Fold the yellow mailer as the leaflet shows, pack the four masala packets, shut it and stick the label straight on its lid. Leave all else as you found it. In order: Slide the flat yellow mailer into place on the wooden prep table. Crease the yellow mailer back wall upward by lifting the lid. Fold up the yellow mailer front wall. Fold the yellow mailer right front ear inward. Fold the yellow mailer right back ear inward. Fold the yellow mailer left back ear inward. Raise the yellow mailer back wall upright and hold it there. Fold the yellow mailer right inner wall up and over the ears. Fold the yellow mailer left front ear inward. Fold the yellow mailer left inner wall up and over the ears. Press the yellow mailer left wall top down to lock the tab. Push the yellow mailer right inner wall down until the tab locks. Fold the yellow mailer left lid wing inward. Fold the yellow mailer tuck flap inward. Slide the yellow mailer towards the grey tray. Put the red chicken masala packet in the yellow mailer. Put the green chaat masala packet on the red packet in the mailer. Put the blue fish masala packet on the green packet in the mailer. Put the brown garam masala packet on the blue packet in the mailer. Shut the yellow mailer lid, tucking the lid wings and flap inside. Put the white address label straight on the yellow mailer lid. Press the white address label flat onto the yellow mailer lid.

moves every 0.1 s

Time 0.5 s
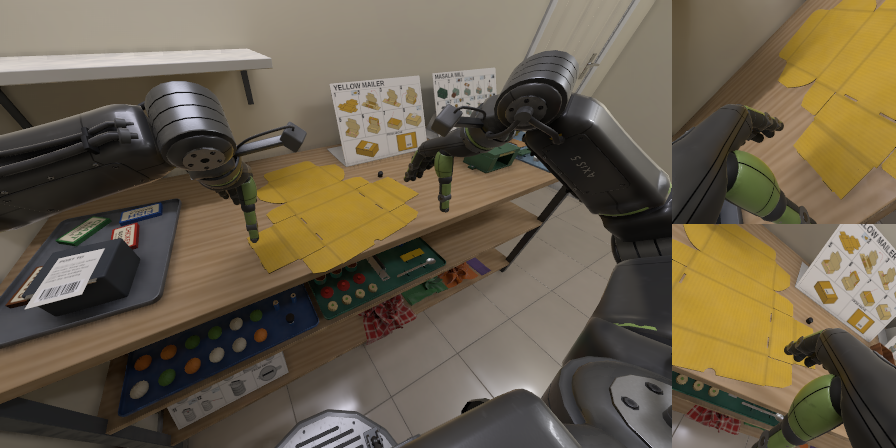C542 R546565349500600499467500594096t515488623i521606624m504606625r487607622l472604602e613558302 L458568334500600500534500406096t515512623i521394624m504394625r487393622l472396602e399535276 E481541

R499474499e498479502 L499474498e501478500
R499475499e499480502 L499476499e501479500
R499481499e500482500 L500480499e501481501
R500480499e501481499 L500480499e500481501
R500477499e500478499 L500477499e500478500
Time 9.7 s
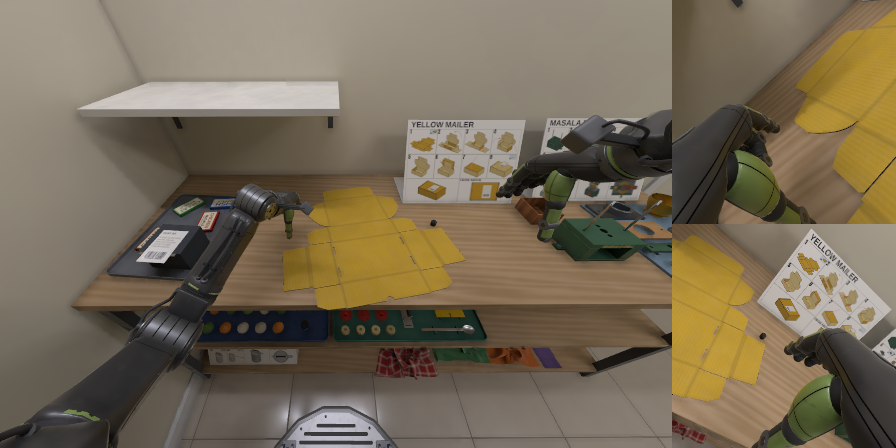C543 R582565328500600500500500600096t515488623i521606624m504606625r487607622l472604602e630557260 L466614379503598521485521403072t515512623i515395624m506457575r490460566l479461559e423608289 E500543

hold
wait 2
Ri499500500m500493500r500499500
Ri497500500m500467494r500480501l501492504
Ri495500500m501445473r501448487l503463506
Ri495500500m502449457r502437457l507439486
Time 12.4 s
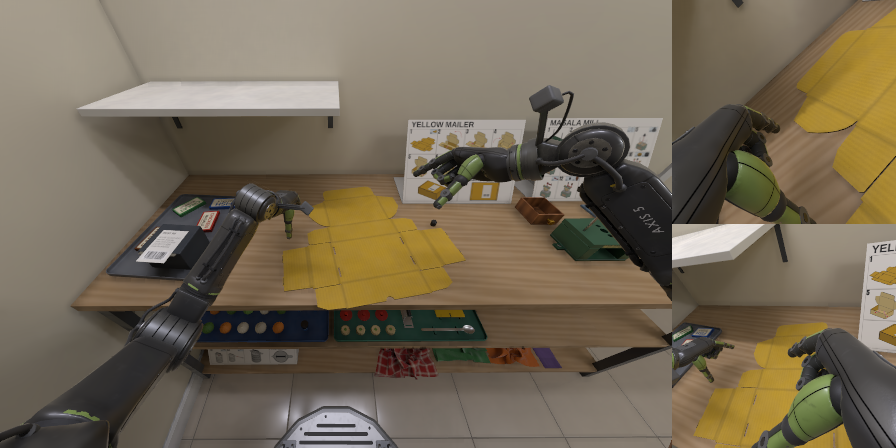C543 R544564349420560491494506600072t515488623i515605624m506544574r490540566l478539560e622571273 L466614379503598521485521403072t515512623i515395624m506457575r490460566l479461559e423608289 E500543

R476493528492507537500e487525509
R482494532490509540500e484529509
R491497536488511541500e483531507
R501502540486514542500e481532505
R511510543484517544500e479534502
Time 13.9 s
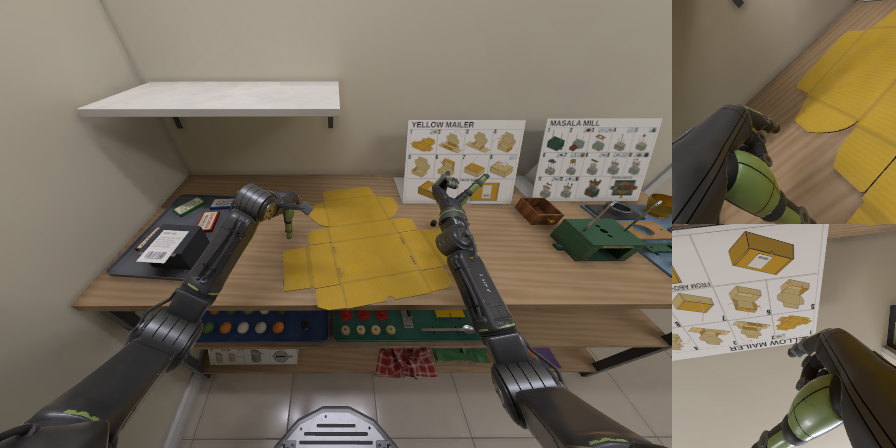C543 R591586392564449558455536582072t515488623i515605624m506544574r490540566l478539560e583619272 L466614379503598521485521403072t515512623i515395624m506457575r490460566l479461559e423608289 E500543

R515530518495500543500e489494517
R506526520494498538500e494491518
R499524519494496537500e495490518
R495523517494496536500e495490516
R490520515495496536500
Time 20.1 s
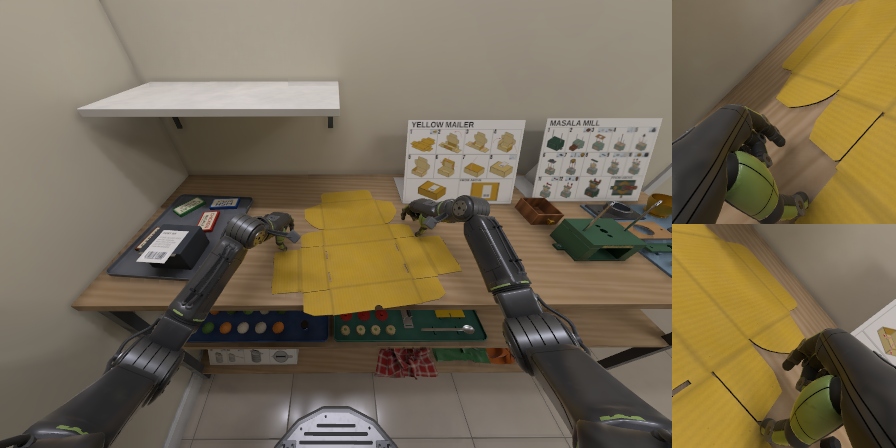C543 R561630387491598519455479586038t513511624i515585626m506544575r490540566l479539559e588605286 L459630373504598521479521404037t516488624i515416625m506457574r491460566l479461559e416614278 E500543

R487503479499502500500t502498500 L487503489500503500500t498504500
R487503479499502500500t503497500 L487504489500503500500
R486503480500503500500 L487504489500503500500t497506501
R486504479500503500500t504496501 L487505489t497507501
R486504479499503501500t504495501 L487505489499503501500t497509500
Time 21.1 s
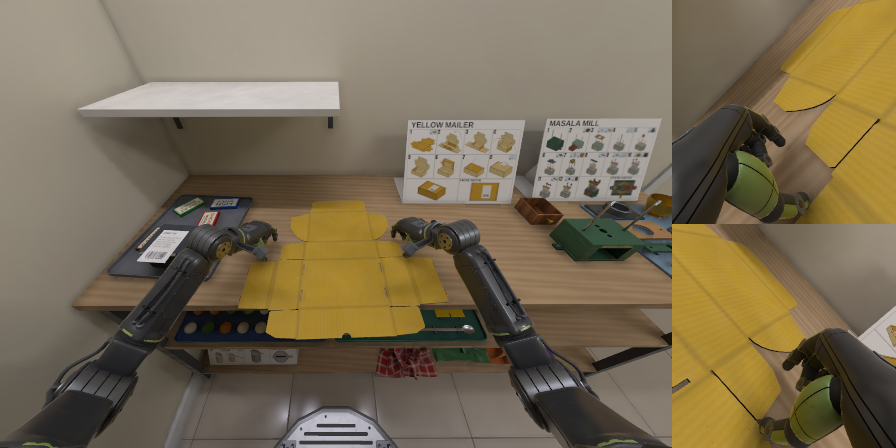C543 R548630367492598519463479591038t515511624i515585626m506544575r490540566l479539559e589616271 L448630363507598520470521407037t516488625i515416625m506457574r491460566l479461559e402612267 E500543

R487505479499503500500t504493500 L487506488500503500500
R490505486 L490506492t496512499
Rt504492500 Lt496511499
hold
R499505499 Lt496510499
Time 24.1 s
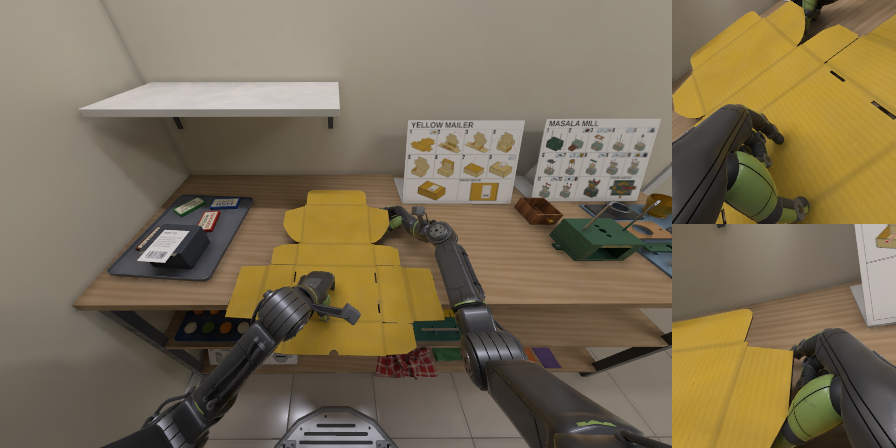C543 R535631393421557522517486598070t516488623i515604624m506544575r490540566l479539559e571615285 L495632321515599503484506402043t514492624i514412625m506457574r491460566l479461559e432629259 E500543

L500511501482501504500t502504500e500489528
Li502501501
Lt500500499
Lt499499500
Rl500501500 Li502501501
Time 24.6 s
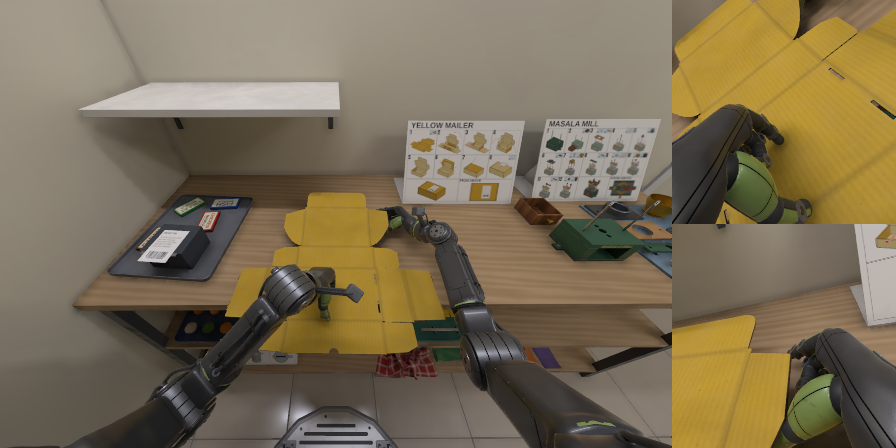C543 R535631393420556522517486598071t516488623i515604624m506544575r490540566l479539559e571615284 L495631321513599493483495402045t516495624i514412625m506457574r491460566l479461559e432626267 E500543

hold
Li503501501
R500502502
Rl500500501
Rt497500500
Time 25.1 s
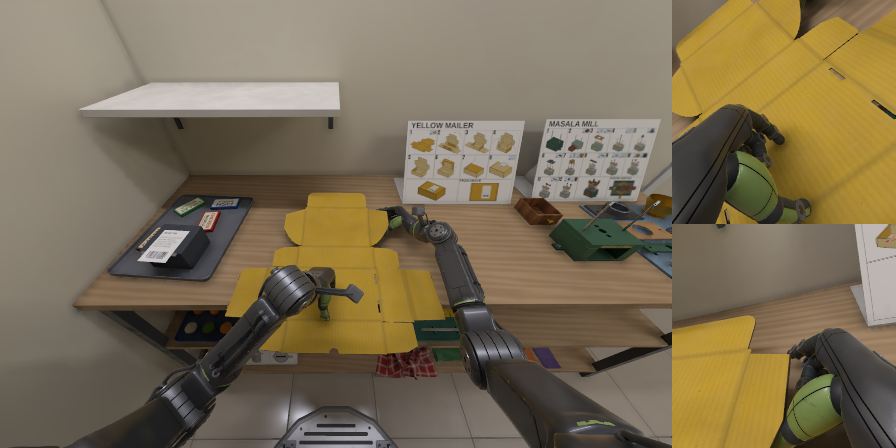C543 R535631394420556522517486598072t516487623i515604624m506544575r490540566l479540559e571615285 L495631321513599493484495401045t515494624i515412626m506457574r491460566l479461559e432626267 E500543

hold
Li502502500
R499500500l500499500
R496494495503503500500
R493486489505507500500 Li503502501
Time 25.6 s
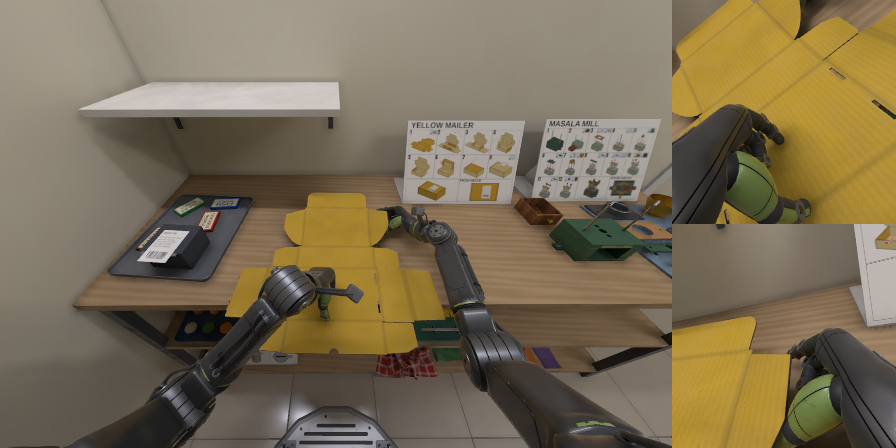C543 R534630393421556524519485597071t514488623i515604624m506544575r490540567l479539560e571616283 L495632321513599493484495401045t515494624i515413625m506457574r491460566l479461559e432626267 E500543

R490479485504508501500t499500500e499515479
R488476485501508503500e501511483
R490476484497507505500t501500500e501508487
R491478481494506507500t505498500e504506489
R493482476492504507500t508494499e504507486
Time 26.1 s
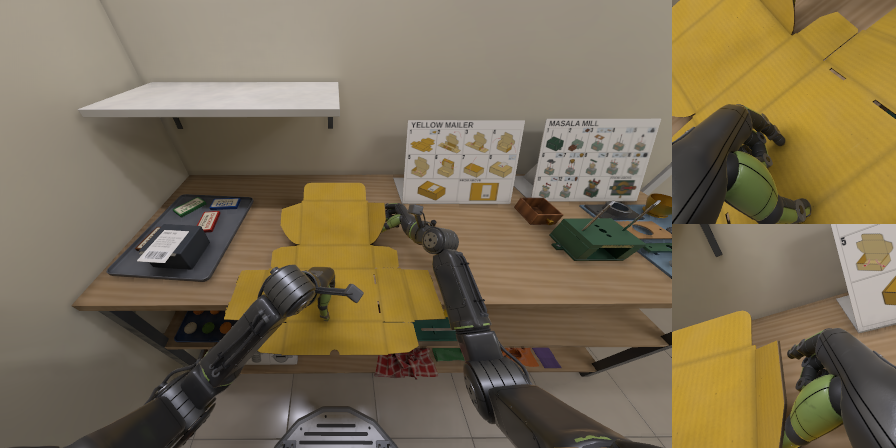C543 R531620386422553534531486594065t506494624i515604624m506544575r490540567l479539560e572622274 L495631321513599493484495401044t515494624i515415625m506457574r491460566l479461559e432626267 E500543

R493489472492502506500t512491498e500508484 Li502499501
R494496470493500504500t513490498 Li502498501
R496501470495498502500t510491498
R496507471496495499500t507492498 Li502497502
R495511474497492497500t503493498 L500513497494501501500
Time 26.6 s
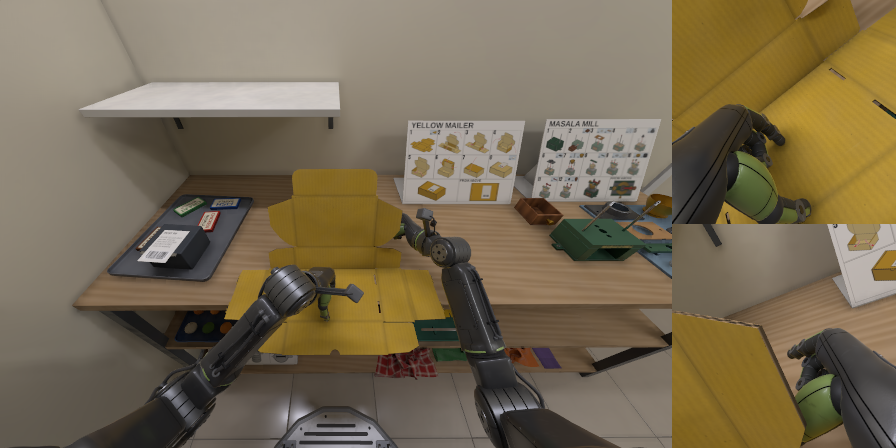C543 R529617369419552527531499595070t520488623i515604624m506544575r490540567l479539560e575625265 L495631321513599493484495401044t515494624i515414625m506457574r491460566l479461559e432626267 E500543

R494511476498488496500 Li502497501
R493509479498486494500t497494498
R493507481499487493500t495494497 Li502497500
R494507483499489494500t493494497 Li502497500
R497505489499493496500t491494497 Li502496500
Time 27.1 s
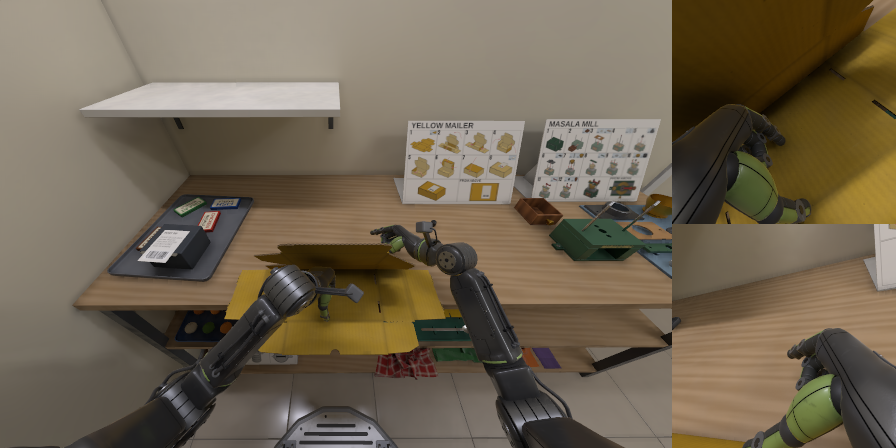C543 R526622357420560508510500599071t522488623i515604624m506544575r490540567l479539560e583624262 L495631321513599493484495401044t515494624i515414626m506457574r491460566l479461559e432626267 E500543

Rt492494498
R500502500t490494498
Rt490494498
Rt488494497
Rt487495497
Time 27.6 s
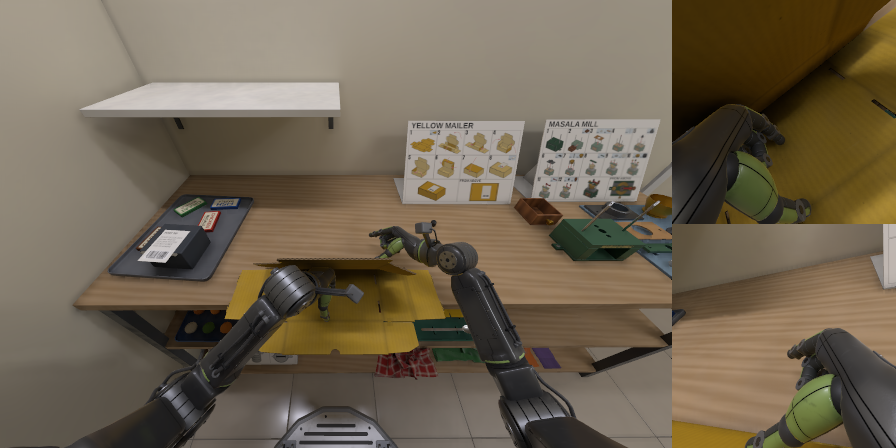C543 R525622356421561506508501600068t520490623i515604624m506544575r490540567l479539560e584624263 L495631321513599493484495401044t515494624i515413626m506457574r491460566l479461559e432626267 E500543

R502502503501501500500t487495497
R505500513501505503500 Li502496500
R508498523501510506500
R510499529502514508500t493497498
R511503531503514507500t494499499
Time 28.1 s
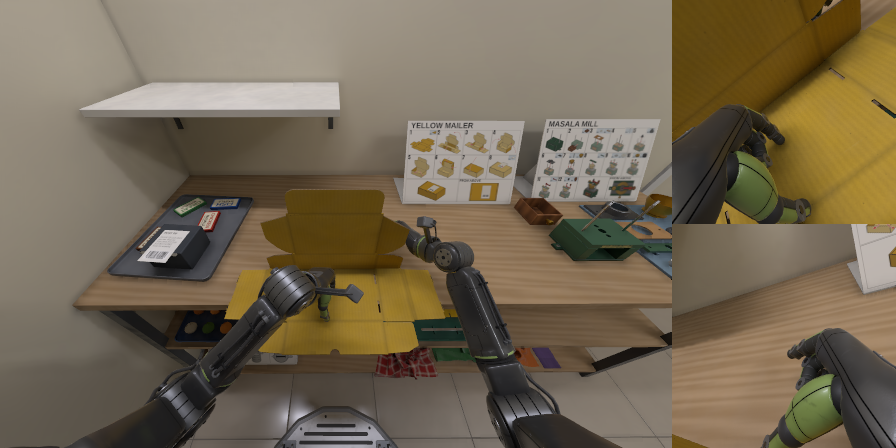C543 R528621364418555518521500598072t509487621i515604624m506544575r490540567l479539560e579625264 L495632321513599493484495401044t515494624i515413625m506457574r491460566l479461559e432626267 E500543

R513507531505510502500t496500500
R518508529506506498500t499501500
R529507522505501497500t505501501
R539503513504498496500t508501502 L500511499
R543497504504495493500 L499506499e495496508
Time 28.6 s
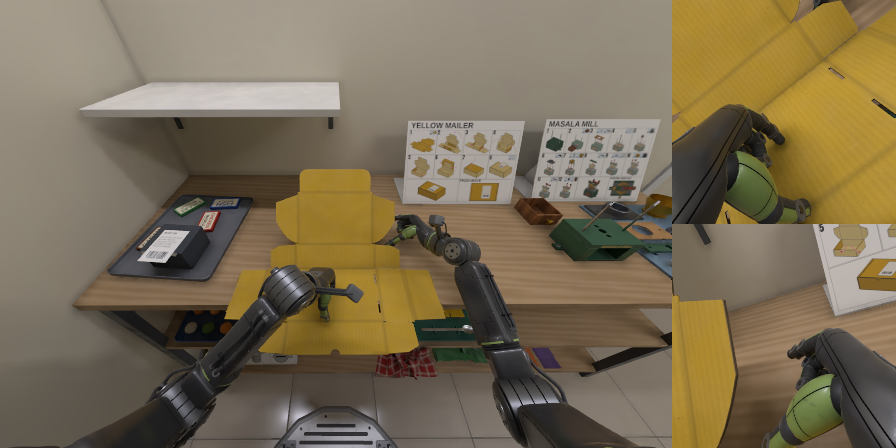C543 R541624377421554528528492596071t509487622i515604624m506544575r490540567l479539560e582622268 L495631321513599492484495401045t515494624i515413625m506457574r491460566l479461559e432626267 E500543

R537492498504493493500 L499501500e491492514
R521494497503495496500t503500500 L499501500e495494511
R506497498 Le499497505
Rt502500500
R499499499 Li500498500
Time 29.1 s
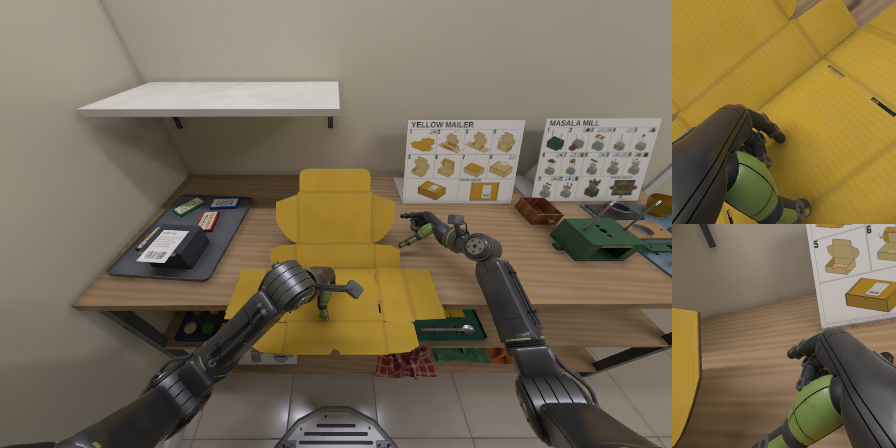C543 R551622376422558525521486597071t515488623i515604624m506544575r490540567l479539560e590618267 L495631320512599489484491402046t515494624i516411625m506457574r491460566l479461559e430623270 E500543

L499502500i500499500
Li499500500
R501496497501498498500t500512502i500493501 L499501500t500494500i499506500
R507482485505492490500t500517502i500488501 L498495502499501500500t500489500i499512500
R512469472510486483500t500515501i500489500 L496489505501502500500t500489500
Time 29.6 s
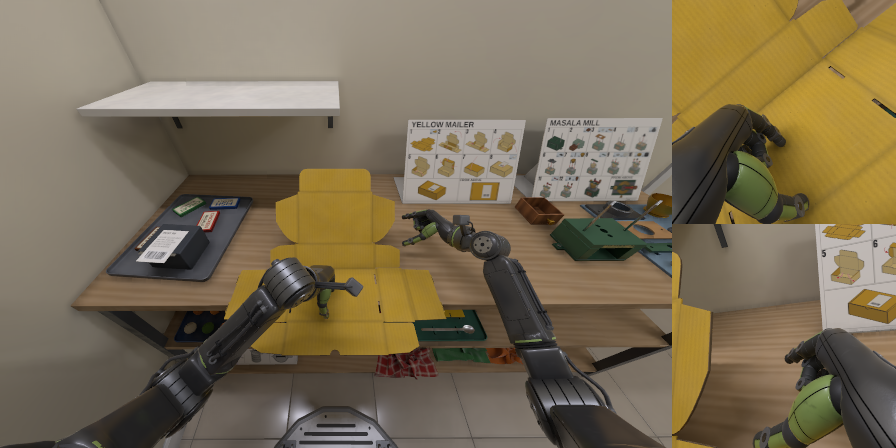C543 R553618371426564523512479597053t515501625i515593627m506544575r490540567l479539560e593617266 L494630321512599488483491402034t515487625i515419626m506457574r491460566l479461559e430623271 E500543

R509468462513483480500t500511500i500494499 L497485512506505500500t500490500i500512500
R501475458514482480500t500509499i500492499 L497485518510508500500t500491500i500512500
R491485457516484481500t500506500i500495500 L496485523512510499500t500491500i500512500
R481494455517485482500t500504500i500495500 L496486527514511499500t500491500i500512500
R472502452518486484500 L496486528516511499500t500490500i500506500
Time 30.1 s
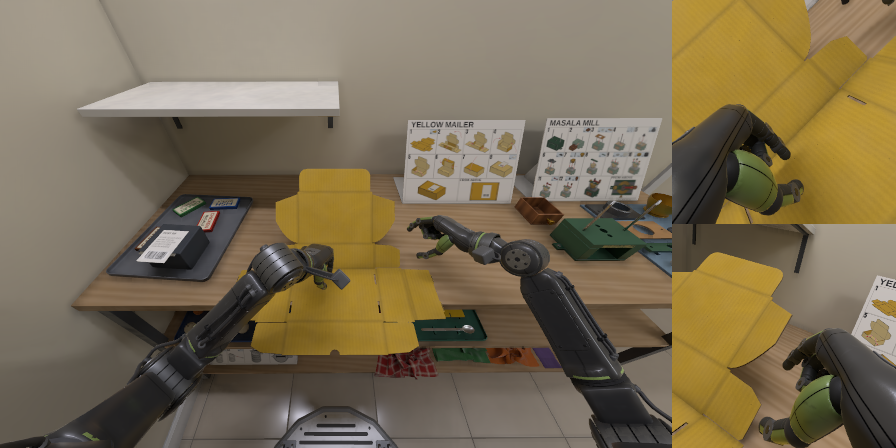C543 R550610349446580525472455585038t515511624i515585625m506544575r490540567l479539560e607611253 L493622334512599507466511406012t515473625i515436626m506457574r491460566l479461559e424619275 E500543

R467506450519487485500t500509500i500491500m500500498r500500498l500501498 L496487528516512499500t500496500i500505500
R465509449519488485500t500499500i500499500m501500500r500500499l500501500 L496487528516512499500t500496500
R468508454517489486500t500509499i501489499m500500498r500500498l500500499 L496488525514510499500t501497499i501505499
R480504473510493492500t500496500i500502500m500500501r500500501l500500501 L497492515508506499500t501490497i502510497m500500498r499500498l500499499
R493501491e498502494 L499497505503502499500t500498500i500499500m500499500r499500500l500500501
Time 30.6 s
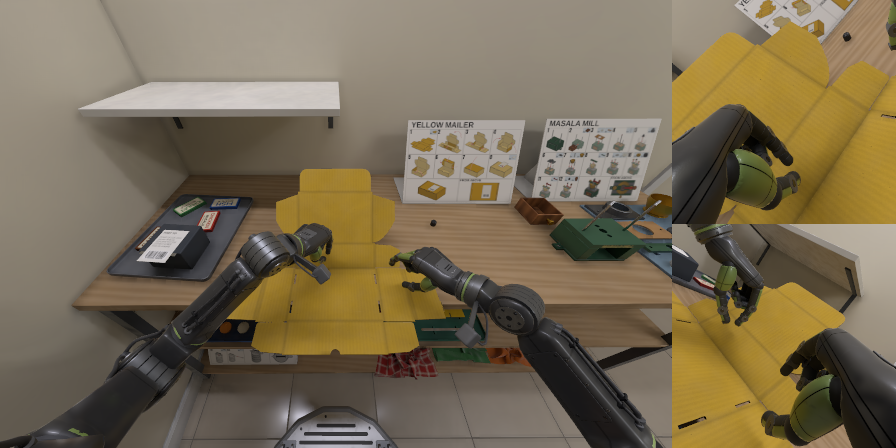C543 R537614329457582539448442563028t515517624i516576625m506544573r490540565l478539559e608613235 L492617347515595526452530418001t516466624i516443625m506457574r490460566l479461559e417615277 E500543

Li499496501m500500501l500500501
Lm500500501r500500501
hold
hold
R499499499
L499499499
R499499499
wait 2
B499500500
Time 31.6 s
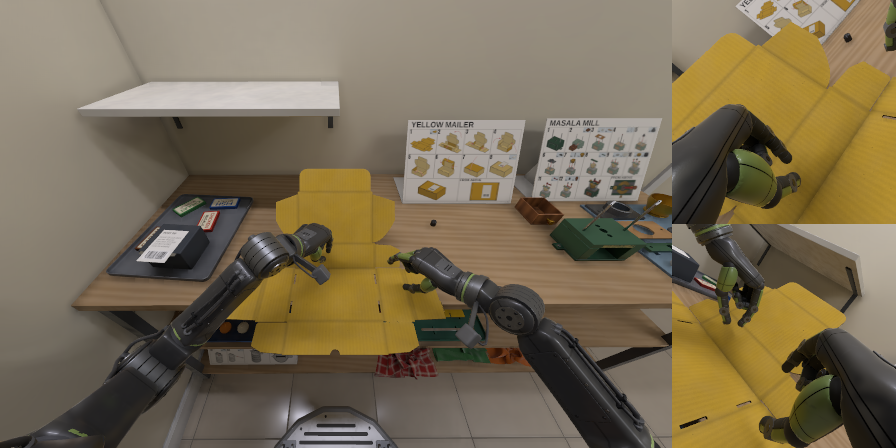C543 R537614328457582539448443563036t515512625i515581626m506544574r490540566l478539560e608614235 L492617347516595526452531418004t515467625i516440626m506456575r490460566l478461560e417615277 E500543

B490501499
B475502498
R499497495 B460503497
B451504497
B447505497
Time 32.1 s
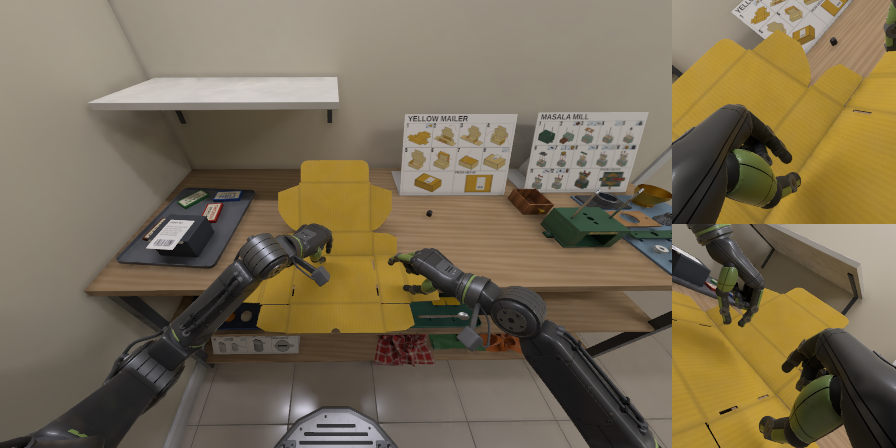C543 R537614327457581538448443563036t515512625i515581625m506544574r490540566l478539560e608613233 L492616345516595527452531418004t515467625i516440626m506456575r490460566l478461560e417615275 E500543

B451505497
B460504497
B474502498
hold
hold
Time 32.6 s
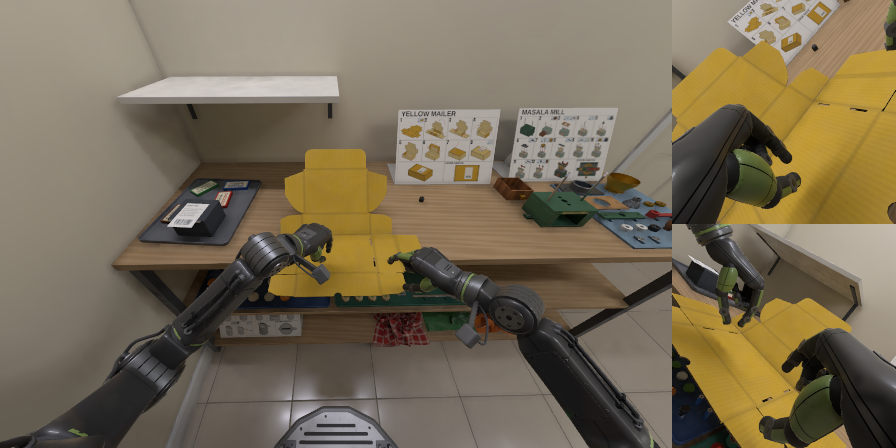C543 R537614329457581539448442563036t515512625i515581626m506544574r490540566l478539560e608614237 L492616348516595527452531418004t515467625i516440626m506456575r490460566l478461560e417616279 E500543

hold
hold
hold
hold
hold
